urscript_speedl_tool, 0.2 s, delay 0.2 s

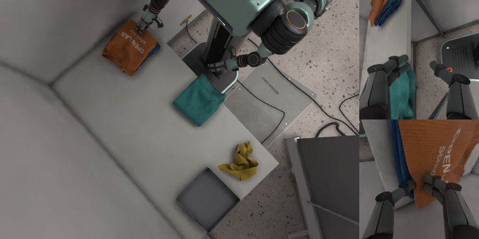R -190 1258 601, -48 83 -28, -56 -54 -63, 15, tips 0 -17 145, 12 16 147, -12 16 147. L 184 1277 414, -73 67 7, 62 62 49, 43, tips 0 31 146, 12 -30 147, -12 -30 146. Base. Camera 1322, 0 99 10, 100 0 0

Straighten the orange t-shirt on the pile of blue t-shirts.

speedl(in_tool([0.001, -0.004, 0.007, 0.00, 0.00, 0.00]), a=5) # right
rq_move(251) # right
set_thumb([0.000, 0.010, -0.004]) # right
set_index([0.000, -0.014, -0.004]) # right
set_middle([0.000, -0.017, -0.003]) # right
speedl(in_tool([0.000, 0.000, 0.000, 0.00, 0.00, 0.00]), a=5) # left
rq_move(167) # left
set_thumb([0.000, 0.000, 0.000]) # left
set_index([0.000, 0.000, 0.000]) # left
set_middle([0.000, 0.000, 0.000]) # left
set_base([0.000, 0.000, 0.00])
